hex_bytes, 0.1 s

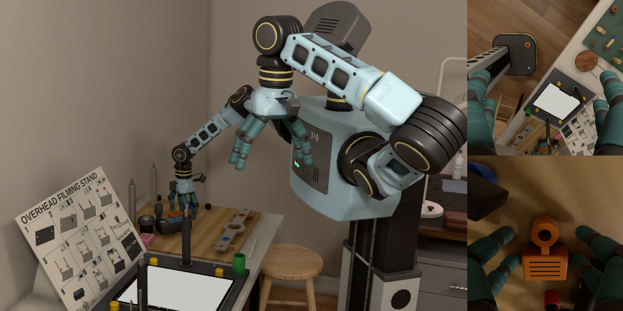R -150 790 1866, 0 100 0, 58 0 -81, 64, tips 19 -40 131, 19 40 131, -19 40 131, -19 -40 131. L 80 308 994, 0 100 0, -95 0 -31, 112, tips 19 66 131, 19 -66 131, -19 -66 131, -19 66 131. Base. Camera 820, 1 29 96, 100 -4 0

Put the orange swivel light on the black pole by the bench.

8008008078008008008A080084C8008007B18008007B180080084F800800800800800800800000800800800800800800800800800800800800800800800
